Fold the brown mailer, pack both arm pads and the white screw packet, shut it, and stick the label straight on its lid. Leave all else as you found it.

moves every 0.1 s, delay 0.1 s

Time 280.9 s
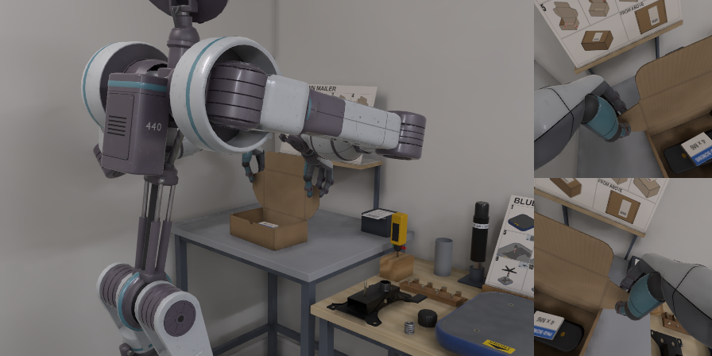C512 R538614718486598517577500564016t522540653i530575655m506576654e579549590 L484613779514598485426500433016t521461653i530425655m506424654e370581699

Rt500504500i500494500m500495500 Lt500496500i500506500m500505500
Rt500504500i500494500m500495500 Lt500496500i500506500m500505500
Rt500504500i500494499m500495500 Lt500495500i500506500m500505500
Rt500504500i500498499m500495500 Lt500495500m500505500
Rt500504500m500495500 Lt500499500m500501500
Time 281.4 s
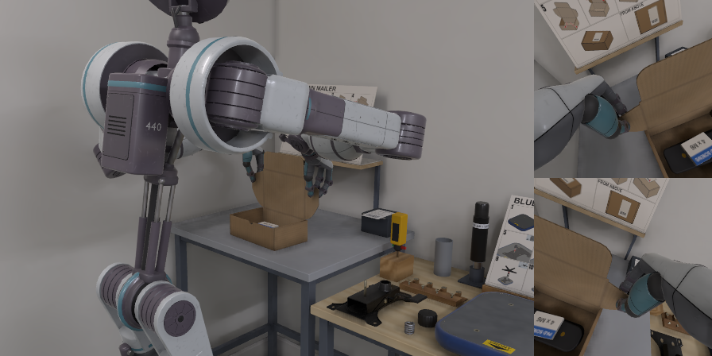C512 R538614718486598517577500564003t522545653i530567655m506569654e579549590 L484613779514598485426500433002t522455653i530433655m506431655e370581699

Rt500504498i500495498m500499499 Lt501490496i499508496m500502498
Rt501515494i500487496m501496497 Lt502479491i499515493m501506496
Rt503525490i499481493m501493496 Lt503471488i499520491m501508496
Rt503527489i499481492m501492496
Rm500492496 Lt503474489m500508496
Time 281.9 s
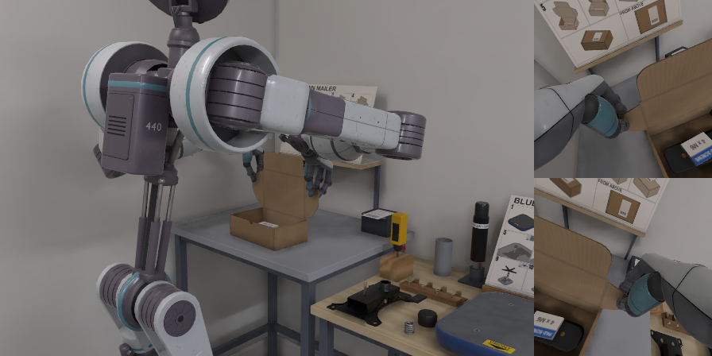C512 R539614718486598517577500564000t522547652i530565654m506566654e579549590 L484613779514598485426500432000t522452652i532436655m506433654e370581699

Rt503527489i499482492 Lt503473489i492516492
L500499499
L500498499
hold
L499499500
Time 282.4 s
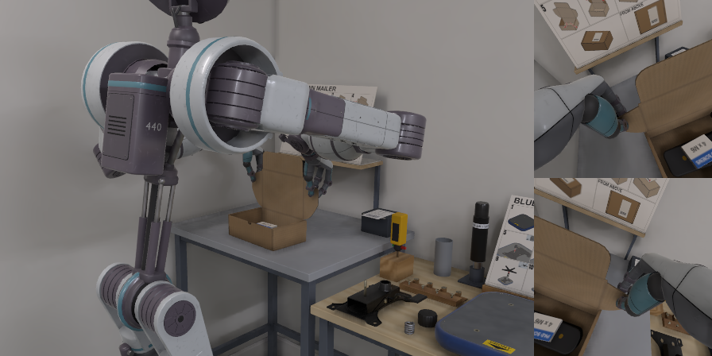C512 R538614718487598517577500564000t523547653i534564654m506566654e579549590 L484613779514598485426500432000t519453652i528436654m505433654e370581699

Lt508473489
hold
hold
R496500496503508500500 L495500496499491497500
R492500492506516501500 L491500493499483495500
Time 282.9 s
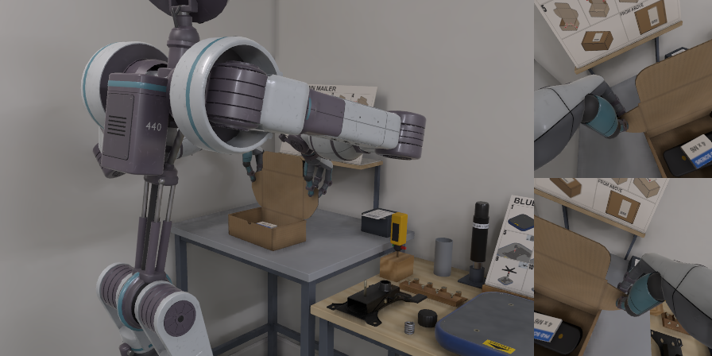C512 R538614718487598517578499563000t523547653i534563654m506566654e579549590 L484613779515598485427501432000t519453652i527436654m505433653e370580699

R488501490507520501500 L488501490499480494500
R488500491507520500500e490514508 L489500489499480493500
R488502493506520501500e489513510 L491501489498480493500
R489503494506519503500e488515509 L493502490496481494500
R488503495507519504500t504528489i495482492m501491496e487518508 L495503490495482494500
